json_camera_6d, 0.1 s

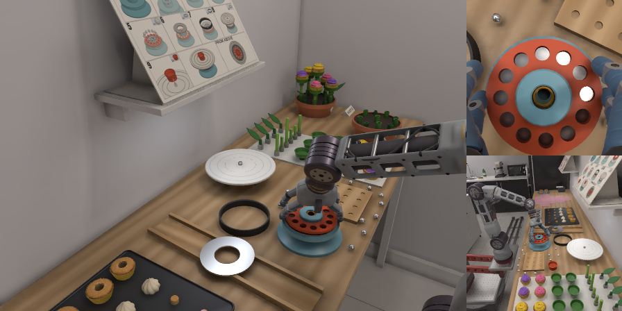R 202 142 957, 6 53 84, 100 3 -9, 112, tips 19 -71 147, 18 57 150, -18 71 147, -18 -73 146. Camera 652, -2 -88 -47
{"arm": {"position": [0.202, 0.142, 0.957], "rotation": [0.069, -0.846, 0.528, 0.996, 0.026, -0.088], "gripper": 0.112, "thumb": [0.019, -0.071, 0.147], "index": [0.018, 0.057, 0.150], "middle": [-0.018, 0.071, 0.147], "ring": [-0.018, -0.073, 0.146]}}

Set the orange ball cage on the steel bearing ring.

{"arm": {"position": [0.202, 0.142, 0.957], "rotation": [0.069, -0.846, 0.528, 0.996, 0.027, -0.087], "gripper": 0.113, "thumb": [0.019, -0.071, 0.147], "index": [0.018, 0.058, 0.150], "middle": [-0.018, 0.059, 0.150], "ring": [-0.018, -0.060, 0.150]}}
